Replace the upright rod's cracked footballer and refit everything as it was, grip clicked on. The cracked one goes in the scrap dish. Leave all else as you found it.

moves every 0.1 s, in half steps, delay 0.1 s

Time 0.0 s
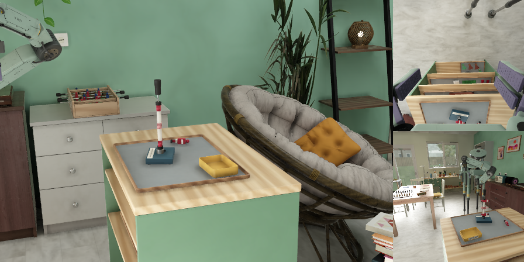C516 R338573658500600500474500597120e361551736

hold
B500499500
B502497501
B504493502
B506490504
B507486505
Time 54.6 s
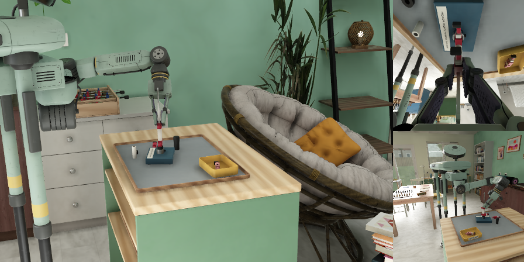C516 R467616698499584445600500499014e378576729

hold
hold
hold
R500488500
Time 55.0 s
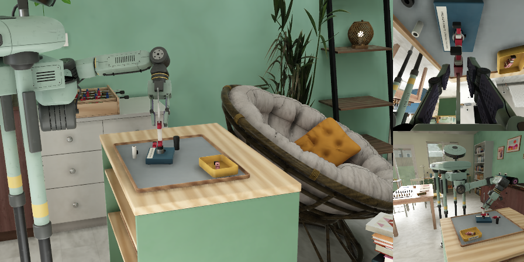C516 R467616698500584445600500499030e378576729

R500470500
R500442500
R500416500
R500394500
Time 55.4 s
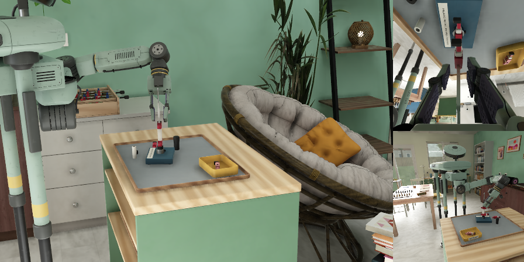C516 R467610698500584445600500499030e378573729

R500388500
R500396498
R500410498
R488428498
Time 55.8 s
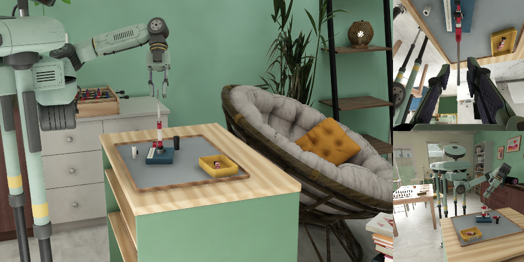C516 R467587698500584445600500499030e381562726

R464456498502502500500
R440488499508502502500
R422518499520500502500
R422552499528500500500e414510481
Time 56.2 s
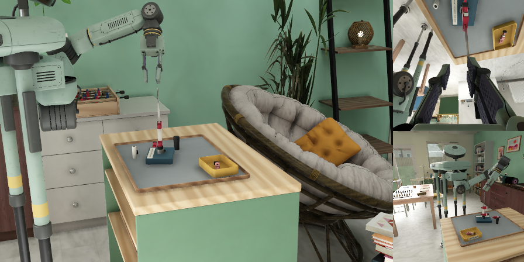C516 R460577698499585448600500498030e376557723

R436580501532500500500e424518483
R456600502536500500500e440518485
R470608502538500502500
R480610502536500500500
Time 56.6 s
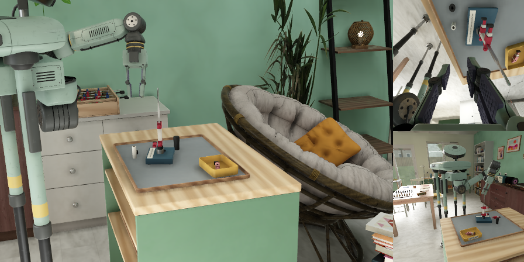C516 R446593698500595470600500499030e360559719

R486612504536500500500
R492608502532502500500
R496606502522500500500
R498592500512500500500e502526512
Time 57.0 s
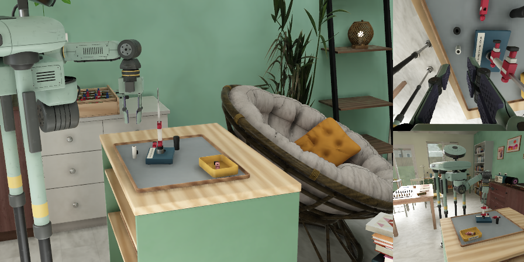C516 R443616698500600495600500498030e354561717

R500568500e504530514
R500538500e502518508
R500514500e498504502
Re498500500
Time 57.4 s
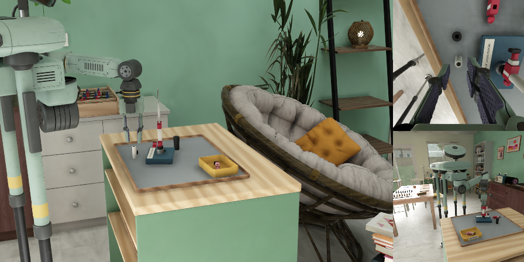C516 R443632698500600500600500498030e355566719

R500500500
hold
R500510500
R500526500
R500536500
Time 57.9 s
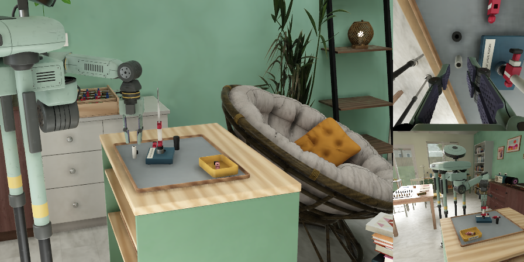C516 R443633698500600500600500498030e355566720

R500536500
R500526500
R500512500
hold
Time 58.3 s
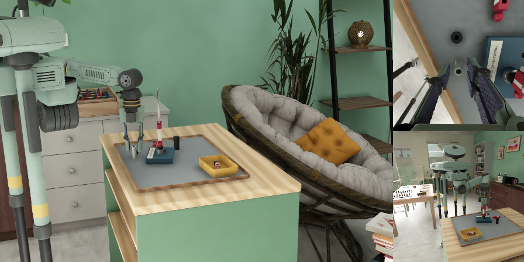C516 R443640698500600500600500498030e356569721

hold
R500500500500500500480
hold
hold
hold
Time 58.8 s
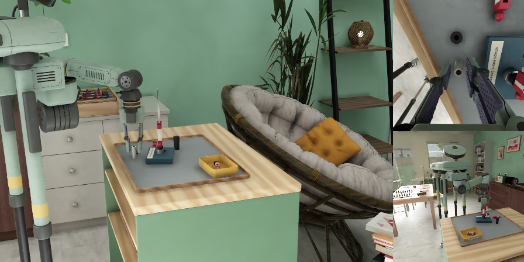C516 R443640698500600500600500498024e356569721

hold
hold
hold
hold
R500482500
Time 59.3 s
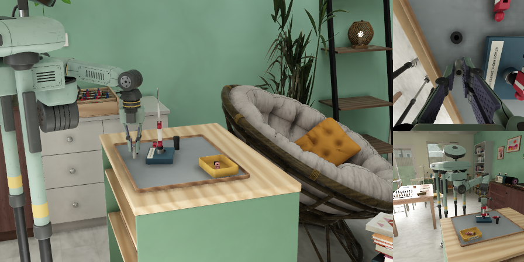C516 R443640698500600500600500498013e356569721

R500460500
R500434500
R502414500
R502400500
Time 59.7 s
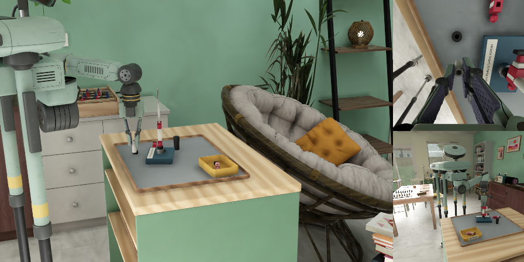C516 R443632698500600500600500498013e355565719

R504398500
R506394500e510470492
R508398500e522496510
R512396498e530490510
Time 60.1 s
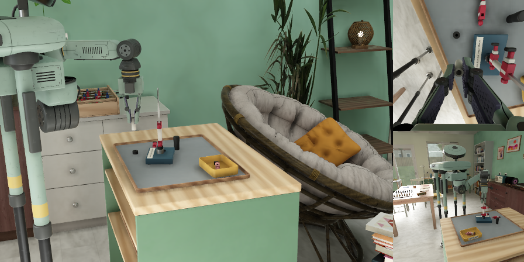C516 R444610698500600501600500498013e355557716

R516398498e536482508
R522396496e548480510
R528400496e558476509
R540408496e568468505
